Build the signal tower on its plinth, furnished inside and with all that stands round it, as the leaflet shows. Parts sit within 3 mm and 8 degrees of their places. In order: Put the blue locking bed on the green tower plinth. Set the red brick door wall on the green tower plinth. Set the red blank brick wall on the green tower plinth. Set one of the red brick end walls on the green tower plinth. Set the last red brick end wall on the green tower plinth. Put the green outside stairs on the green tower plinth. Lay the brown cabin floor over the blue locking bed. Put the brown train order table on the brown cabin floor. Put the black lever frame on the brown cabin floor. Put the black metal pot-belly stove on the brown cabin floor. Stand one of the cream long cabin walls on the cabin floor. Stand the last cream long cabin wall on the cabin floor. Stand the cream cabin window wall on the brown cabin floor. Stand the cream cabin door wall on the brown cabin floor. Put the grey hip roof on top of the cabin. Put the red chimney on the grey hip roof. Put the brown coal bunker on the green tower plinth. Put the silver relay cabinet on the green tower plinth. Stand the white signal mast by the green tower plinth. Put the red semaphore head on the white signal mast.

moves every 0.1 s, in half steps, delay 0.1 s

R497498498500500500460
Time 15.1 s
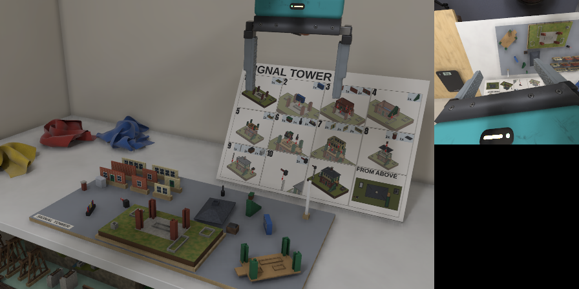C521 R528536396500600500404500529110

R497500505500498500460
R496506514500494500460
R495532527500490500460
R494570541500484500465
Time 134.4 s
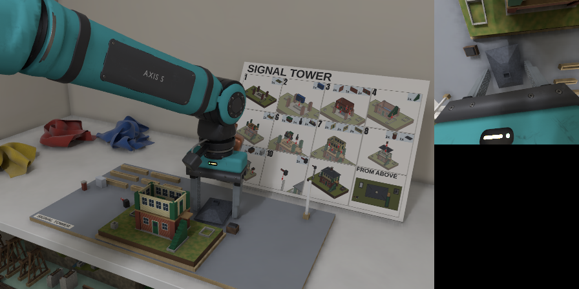C521 R502609437500600500405500532073

hold
hold
hold
R498498499500500500477
hold
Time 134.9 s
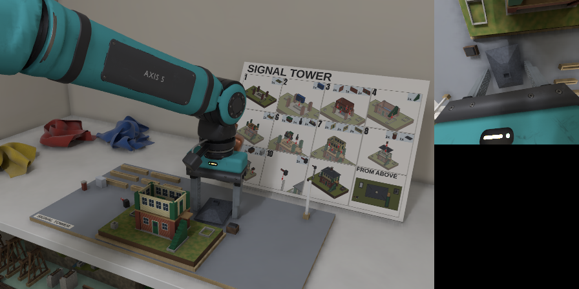C521 R502609437500600500405500532073

hold
hold
R498484499
R498462499500500500492
R497426498500498500500
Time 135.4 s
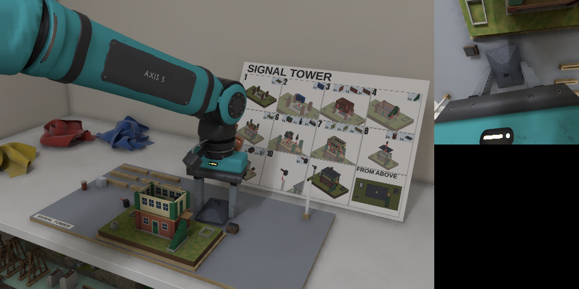C521 R502609437500600500405500532058

R492392493500492500500
R484382488500478500500
R473400479500460500500
R459432467500434500500
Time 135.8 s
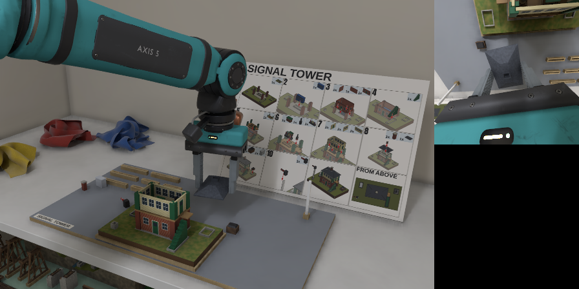C521 R501591436500600500403500524058

R443460455500408500500
R433478444500390500500
R426486440500382500500
R428488441500382500500
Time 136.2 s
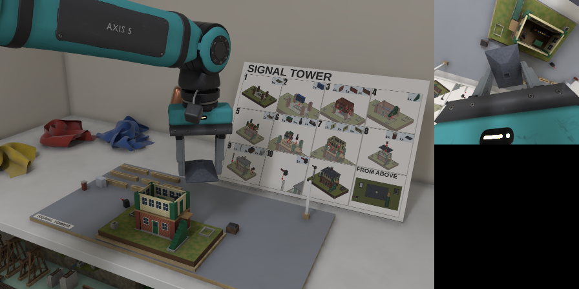C521 R492584429500600500403500477058

R431488443499386502500
R442498452499406502500
R458512466499432502500
R475518480500460500500
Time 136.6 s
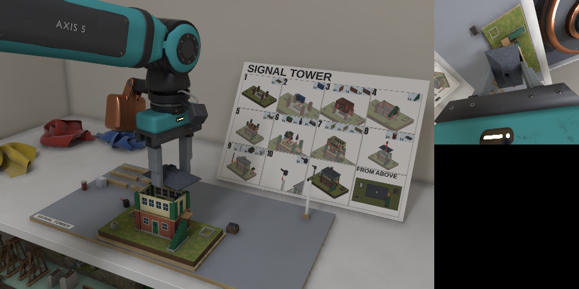C521 R481582419500600500441501419058

R489512491
hold
hold
hold
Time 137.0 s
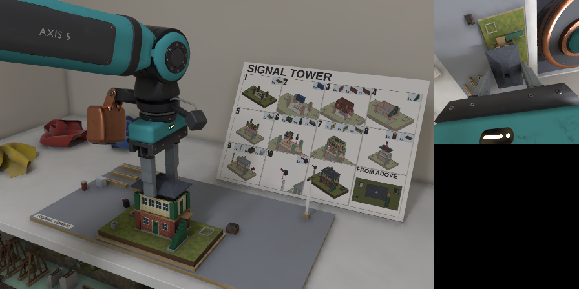C521 R478585417500600500456500410058

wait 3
R498502499
R498506499500498500500
R498510499
R498512499
R498512499
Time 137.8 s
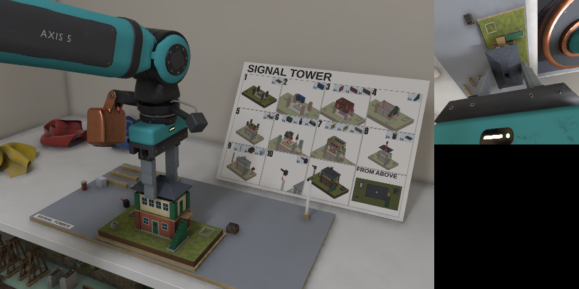C521 R478586417500600500456500410058

R498512499
R498508499
hold
hold
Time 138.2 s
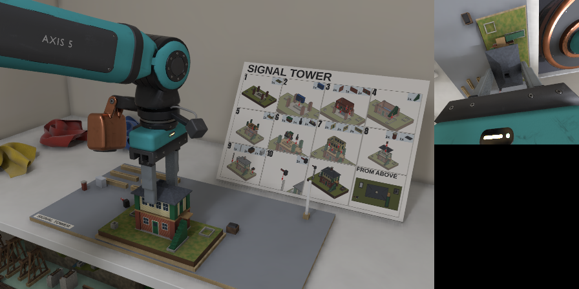C521 R478588417500600500456500410058

hold
R498502499500500500514
R498502499500500500505
hold
hold
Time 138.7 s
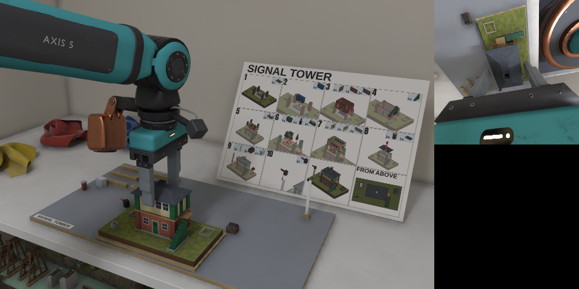C521 R477589417500600500456500410063

R499486497
R498468499
R489454507500510500500
R473452521500526500500
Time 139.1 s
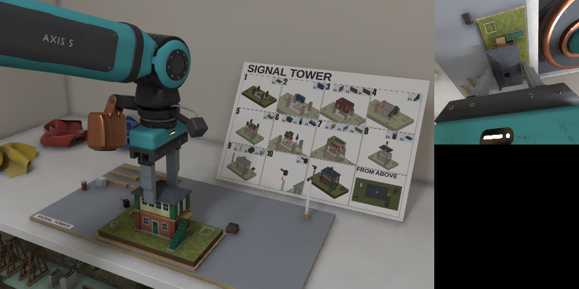C521 R478587417500600500456500410063

R451470543500548500500
R429500565500570500500
R411522580500588500500
R401534588500596500500
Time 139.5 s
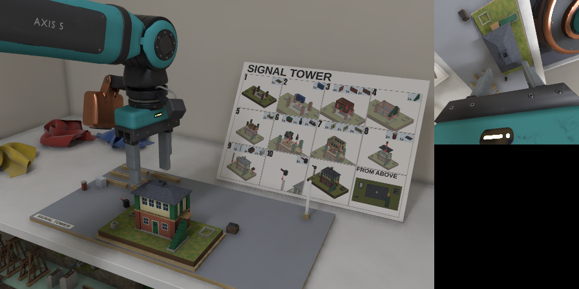C521 R470582424500600500435500424063

R399536591503600499500
R398536593503600499500
R399536591502602501500
R399536591502602501500
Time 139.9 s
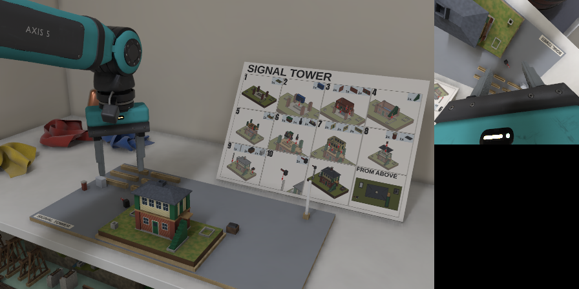C521 R453588440501600499403500475063

R401536588502598501500
R407536582502590501500
R426536566502572501500
R450536545502548501500
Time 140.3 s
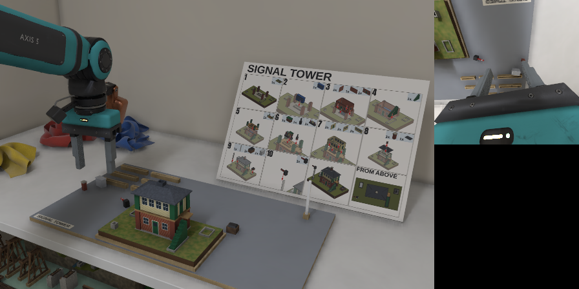C521 R434596458500600499409500540063

R473528521502526501500
R489516507
R497504501
hold
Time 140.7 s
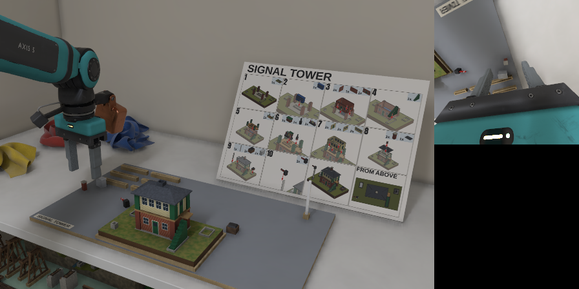C521 R429600462500600500416500555063

hold
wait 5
R497510493500504500460
R494524487500508500460
R494532487500508500460
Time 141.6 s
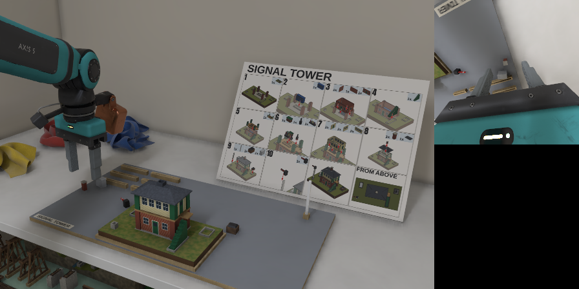C521 R429601462500600500417500555062

R496530491
R499520497
hold
hold
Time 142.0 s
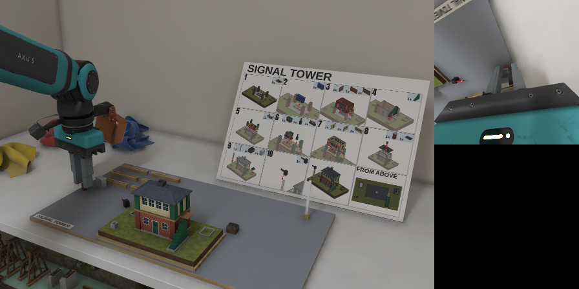C521 R428607460500600500419500558022

hold
R499496497501500498478
hold
hold
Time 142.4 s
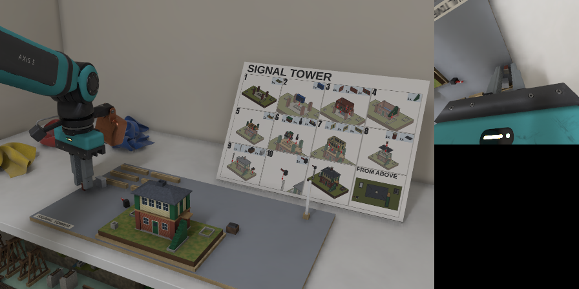C521 R428607461500600500419500558009

hold
R501496498
R501478498
R505458496
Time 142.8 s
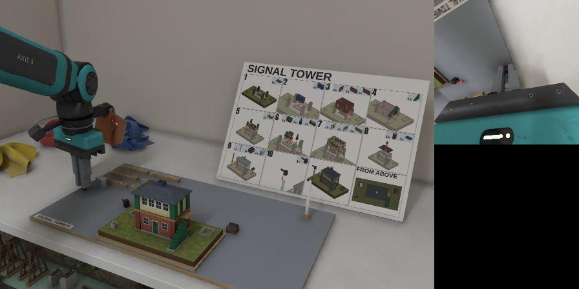C521 R428607461500600500419500558009

R517434482500498500500
R537424466500496500500
R561428443500494500500
R582442425500492500500
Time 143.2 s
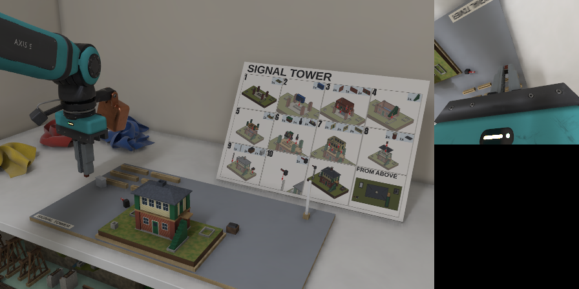C521 R432596457500600500418500557009

R595452414500492500500
R598454409498492499500
R598454409498490499500
R598454409498490499500
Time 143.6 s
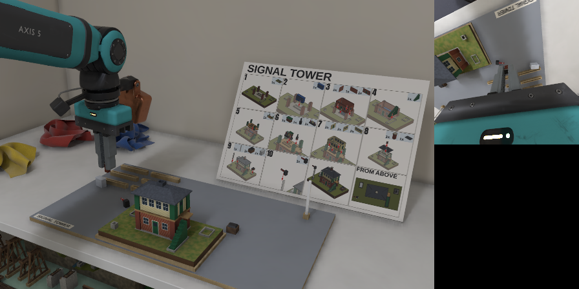C521 R449587442499600500415499553009

R600454410498490499500
R599454412498492499500
R591458417499492497500
R582466425499492497500
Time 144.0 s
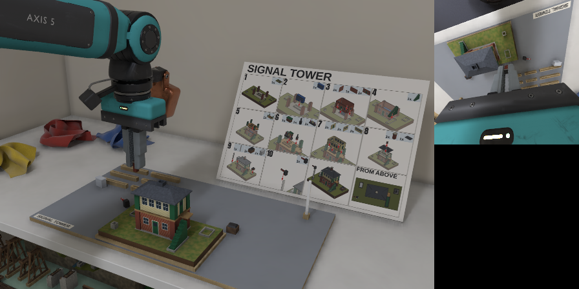C521 R466579427499600500412499548009

R561484443
R541502462498496499500
R520508482
R508506491
